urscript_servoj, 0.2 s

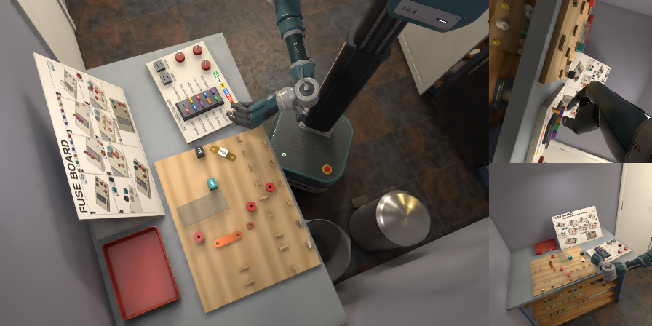R joints -22 28 -23 114 -58 -87 23, 321 -350 56, -12 -91 -40, 99 -15 4, 6, tips 15 32 125, 16 62 126, 6 43 74, -10 40 66, -21 39 59. Torso joints 872. Base. Camera 796 -244 1045, -32 -2 -95, -31 95 8
servoj([-0.3770, 0.4916, -0.4023, 1.9977, -1.0123, -1.5212, 0.4091])
rq_move(239)
set_thumb([0.015, 0.032, 0.125])
set_index([0.016, 0.062, 0.126])
set_middle([0.006, 0.043, 0.074])
set_ring([-0.010, 0.040, 0.066])
set_little([-0.021, 0.039, 0.059])
set_torso([0.872])
set_base([0.000, 0.000, 0.0000])

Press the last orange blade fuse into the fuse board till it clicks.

servoj([-0.3812, 0.4916, -0.4029, 1.9900, -1.0030, -1.5134, 0.4104])
rq_move(238)
set_thumb([0.016, 0.032, 0.125])
set_middle([0.006, 0.043, 0.073])
set_ring([-0.010, 0.040, 0.065])
